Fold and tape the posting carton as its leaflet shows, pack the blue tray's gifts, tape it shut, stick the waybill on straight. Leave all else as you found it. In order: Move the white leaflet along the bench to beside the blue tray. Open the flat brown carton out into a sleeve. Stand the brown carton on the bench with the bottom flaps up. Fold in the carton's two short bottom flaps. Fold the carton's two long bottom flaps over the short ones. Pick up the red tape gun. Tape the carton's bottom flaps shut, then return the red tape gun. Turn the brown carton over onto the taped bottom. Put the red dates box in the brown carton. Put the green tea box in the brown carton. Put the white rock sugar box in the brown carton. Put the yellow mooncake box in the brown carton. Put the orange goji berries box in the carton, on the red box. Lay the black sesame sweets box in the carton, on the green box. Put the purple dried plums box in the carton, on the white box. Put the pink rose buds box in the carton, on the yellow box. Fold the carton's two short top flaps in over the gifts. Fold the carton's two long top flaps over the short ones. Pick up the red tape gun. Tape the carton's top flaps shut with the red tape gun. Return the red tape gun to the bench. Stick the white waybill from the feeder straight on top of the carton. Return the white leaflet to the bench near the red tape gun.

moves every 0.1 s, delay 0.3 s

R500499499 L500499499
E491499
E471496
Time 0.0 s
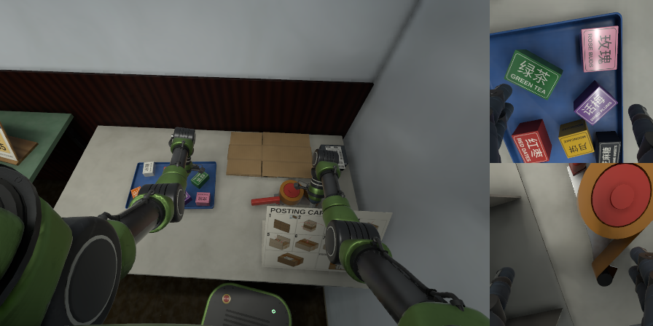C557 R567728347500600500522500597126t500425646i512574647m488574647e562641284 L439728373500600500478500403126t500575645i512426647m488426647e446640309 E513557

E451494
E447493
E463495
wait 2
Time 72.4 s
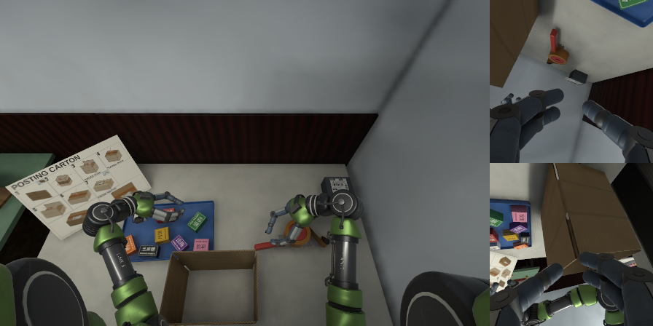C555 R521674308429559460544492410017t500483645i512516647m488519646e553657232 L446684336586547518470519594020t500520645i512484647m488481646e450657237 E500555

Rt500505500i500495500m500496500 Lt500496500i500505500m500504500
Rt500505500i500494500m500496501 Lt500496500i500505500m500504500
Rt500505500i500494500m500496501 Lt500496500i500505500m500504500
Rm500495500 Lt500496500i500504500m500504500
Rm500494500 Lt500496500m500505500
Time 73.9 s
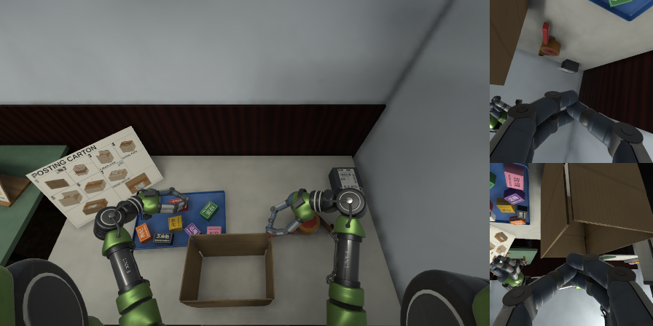C555 R519671310425554463544500410000t500497644i512503646m488505646e552657231 L448684339587543527465513593000t500503643i512499645m488498644e450657234 E500555

B464532500
B471526500
B480519500
B490510500
hold
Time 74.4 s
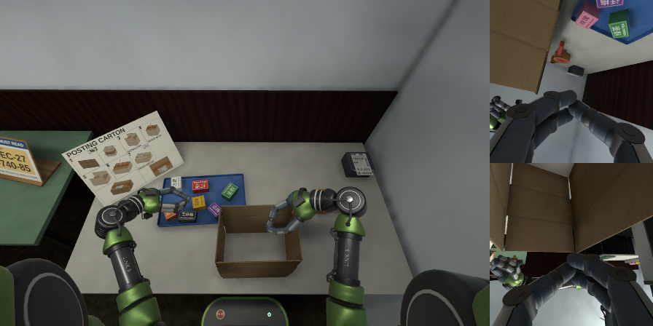C555 R520671311425555463544500410000t500496645i512504647m488506646e554657234 L449684341587542527465513593000t500506643i512497646m488496646e451657236 E500555

Li500501500m500501500
hold
hold
hold
Lt500499501
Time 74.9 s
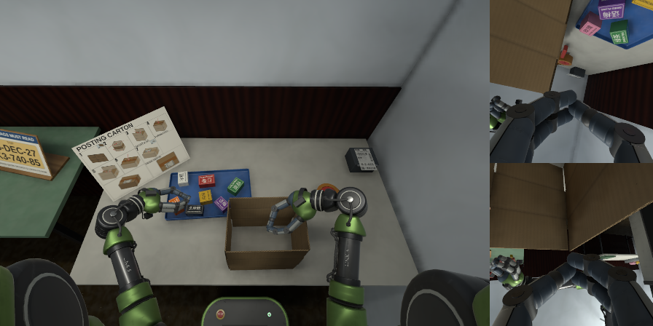C555 R520671311425554463544500410000t500496645i512504647m488506646e553657233 L449684340587543527465513593000t500506644i512497646m488496646e451657235 E500555

hold
Lt500499500
hold
hold
hold
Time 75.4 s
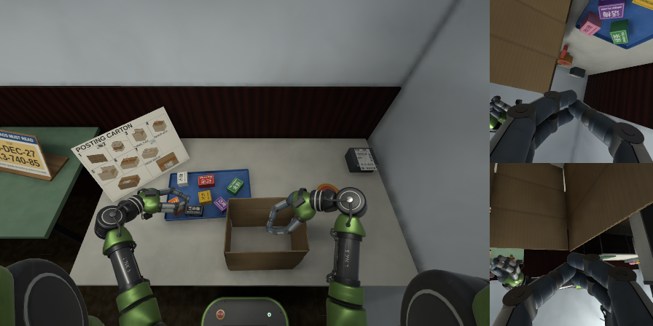C555 R520671311425554463544500410000t500496645i512504647m488506646e553657233 L448684340587542527465513593000t500505644i512497646m488496646e451657235 E500555

hold
hold
hold
hold
hold
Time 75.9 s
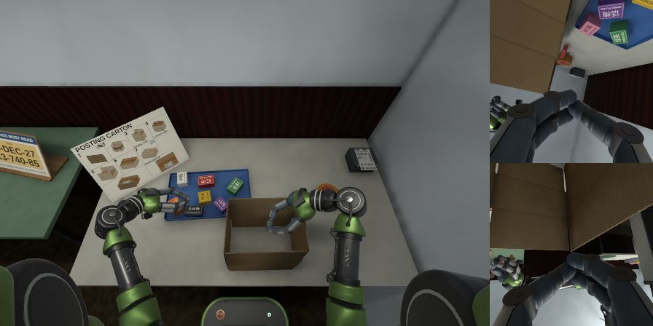C555 R520671311425554463544500410000t500496645i512504647m488506646e553657232 L448684340587543526465513593000t500505644i512497646m488496646e450657235 E500555

hold
hold
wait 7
R505499498502499499500 L503503504500496493500
R509498497504499497500 L506507509499492486500
R514497497505499496500 L510512514498487478500
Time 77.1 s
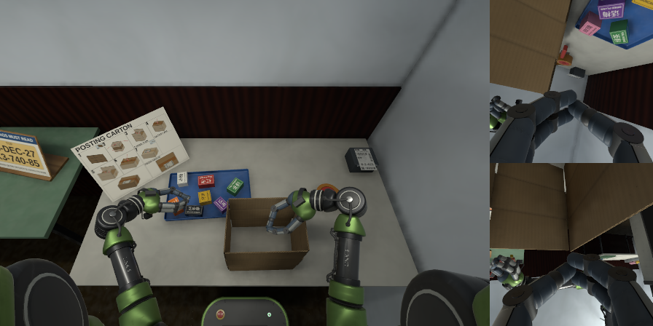C555 R520671311425554463544500410000t500496645i512504647m488506646e553657233 L448684340587543526465513593000t500505644i512497646m488496646e450657235 E500555

R516496496506498495500 L512513516497484472500
R517496496507498495500 L512513514495482469500
R517496496507498494500 L512512512494481468500
R516496497506498494500 L512510508493482468500
R515495498506498494500 L511509506493482468500
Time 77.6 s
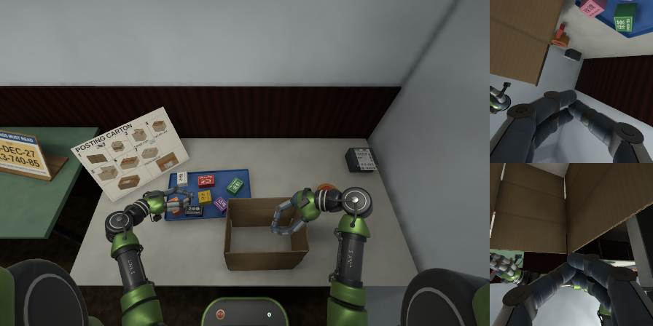C555 R524670310428559465546503411000t500496645i512504647m488506646e552657232 L451687345590522538458524587000t500505644i512497646m488496646e450657234 E500555

R514495499506498495500 L508508503492483468500
R514496500506498495500 L506508501491483468500
R513496501506498495500 L504506499491483468500
R513496501505498495500 L502505497490483468500
R512496501505498496500 L498504495490483468500
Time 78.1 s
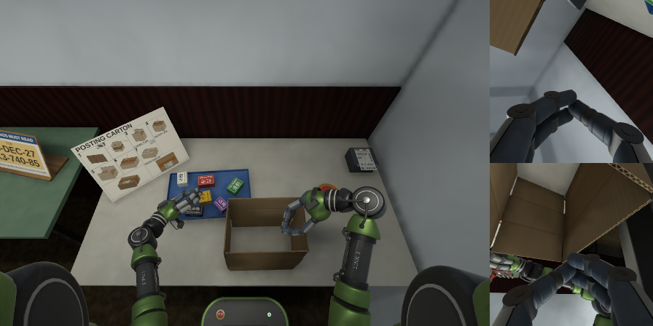C555 R532668310435570470549509413000t500496645i512504647m488506646e552657233 L456691350575481563457559568000t500505644i512497646m488496646e450656229 E500555

R512497502505499496500 L495504494490483469500
R512497503505499496500 L493503493490483469500
R513497504505498495500 L491502493490483469500
R513498504506498496500 L488500493490483468500
R513499505506498496500 L486499493490483469500
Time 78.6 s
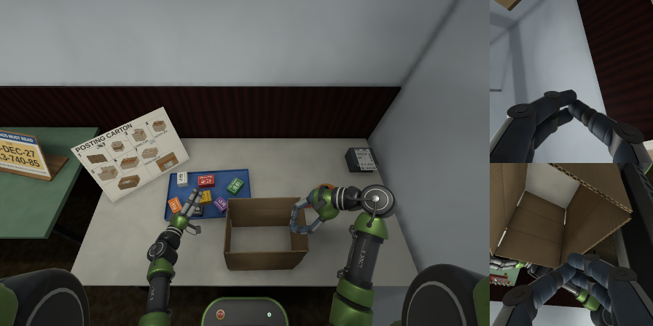C555 R537667311440576474552512415000t500496645i512504647m488506646e552657235 L455693350545464582475583550000t500505644i512497646m488496646e449655222 E500555

R513500505505498496500 L485498493490483469500
R514500505505498496500 L485497493489483469500
R515501505505498496500 L485496493489482469500
R515502506505498496500 L486496492489482469500
R515503506505498496500 L488495492489483469500
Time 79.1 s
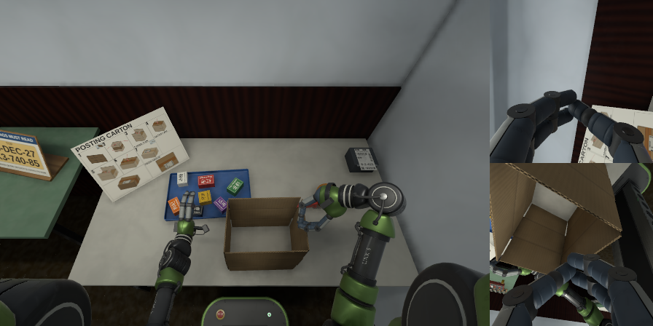C555 R543667313446581479555516418000t500496645i512504647m488506646e552658237 L449693348503466594508594533000t500505644i512497646m488496646e444653214 E500555

R515504505505498496500 L491496492489483469500
R515504505505498497500 L495496492488484469500
R515505505505498497500 L498496491487484469500
R515506505505497497500 L501496489486485469500
R515507504505497496500 L505496488486485469500
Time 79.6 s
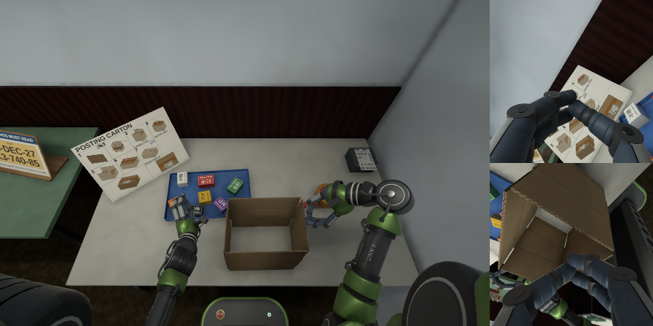C555 R550668316451586484558518421000t500496645i512504647m488506646e553658240 L442692344466491594545586524000t500505644i512497646m488496646e438651209 E500555

R514508503505497496500 L509496486485486469500
R514509503505497497500 L513496485485487469500
R512510503505497497500 L516496484484488470500
R511511502505497497500 L519496483483488470500
R509512502505497497500 L522495482481489470500
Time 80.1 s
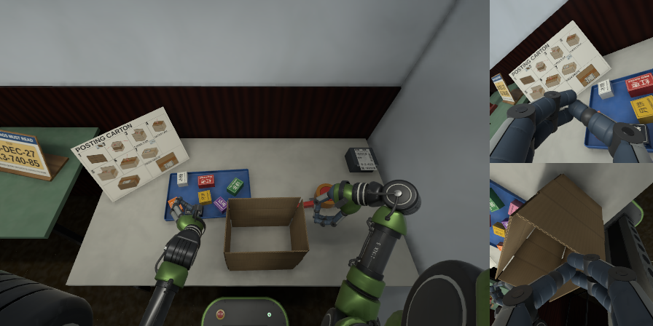C555 R557671319456589489562521425000t500496645i512504647m488506646e554658242 L443692339450532581576561523000t500505644i512497646m488496646e435650208 E500555

R508513501505496497500 L524495480480489470500
R505514501505496497500 L526495480480489470500
R503515500505497497500 L527495480479490471500
R500516499504497497500 L527495480478490471500
R498516499504497497500 L527495481477490472500
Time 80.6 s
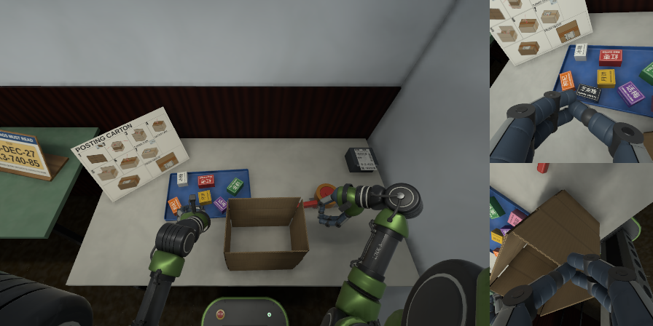C555 R562677320461592494568525431000t500496645i512504647m488506646e554658242 L453691330465576554593523528000t500505644i512497646m488496646e438652212 E500555

R494516498504497497500 L527496482477490473500
R492516498503497497500 L525497483476490474500
R491515497503498497500 L521498486478491477500
R492512497502498497500 L516498490482493482500
R494507497 L510498494489496489500
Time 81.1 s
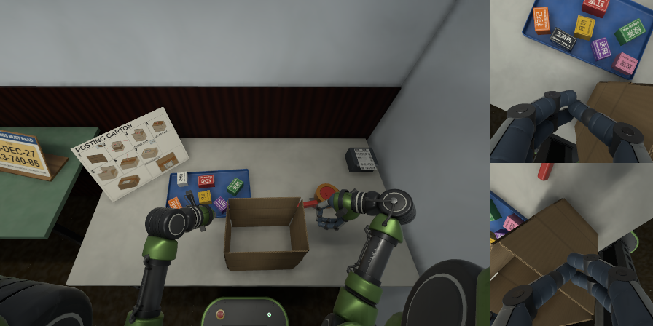C555 R562684321465593498572526435000t500496645i512504647m488506646e552658239 L465690322494597524592496538000t500505644i512497646m488496646e441654218 E500555

hold
hold
hold
hold
Rt500501499i500498499m500499500
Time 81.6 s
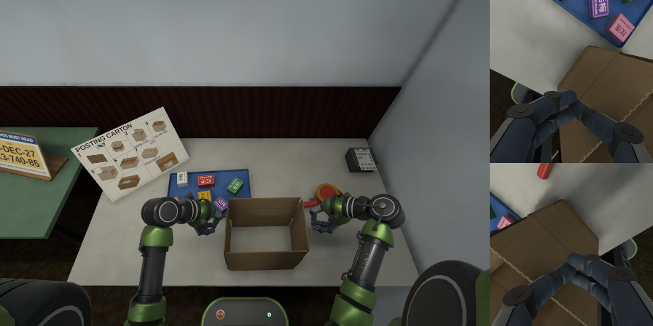C555 R559689320468595499574525438000t500496645i512504647m488506646e550657235 L473689317518598501586484549000t500505644i512497646m488496646e444656224 E500555

hold
Rt500502499
R498499499i500497499 L502500499
R487497499 L513497500
R474495499 L526495501
R466497498 L536495501
R464501498 L539500500
R464507497 L538506500
R465513497t500504499i500495498m500497499 L537513500i500502499
